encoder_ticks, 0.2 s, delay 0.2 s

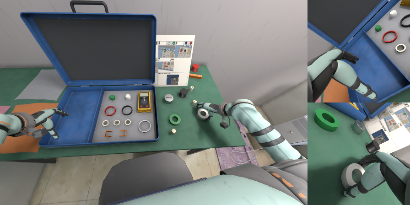R joints -16 51 11 126 78 -70 10, 348 -363 795, 0 0 -100, 90 43 0, 69, tips 13 -1 105, 17 80 106, 3 81 105. L joints 5 91 -3 144 81 -80 84, 360 308 919, -10 0 -99, -99 1 10, 81, tips 13 10 103, 18 -89 104, 3 -89 105. Torso joints 217. Base. Head -12 49. Camera 147 -16 1326, 52 -13 -84, -20 -98 3
1869,2629,2174,3481,2936,1246,2158,69,13,-1,105,17,80,106,3,81,105,2104,3088,2018,3685,2969,1133,3007,81,13,10,103,18,-89,104,3,-89,105,217,0,0,2048,1917,2603

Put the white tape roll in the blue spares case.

1869,2629,2174,3481,2936,1246,2158,59,13,3,105,17,75,106,3,73,105,2105,3088,2018,3685,2969,1133,3007,81,13,10,103,18,-89,104,3,-89,105,217,0,0,2048,1916,2603
